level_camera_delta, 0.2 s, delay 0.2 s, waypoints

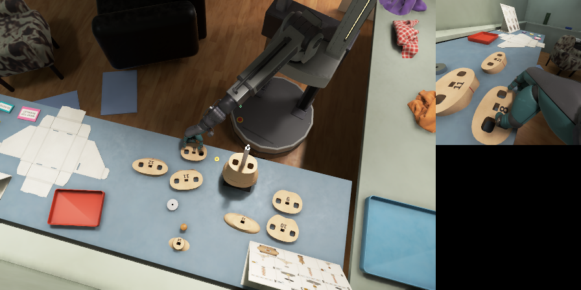R -130 1378 495, -8 86 -50, -99 -1 13, 35, tips 15 11 122, 15 85 122, 6 36 87, -8 31 79, -18 32 71. Base. Camera 2178, 0 94 34, 100 0 0

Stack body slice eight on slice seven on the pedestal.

R500500500501499500501t500499500i500500500m500500499r500500499l500500500 B494507500
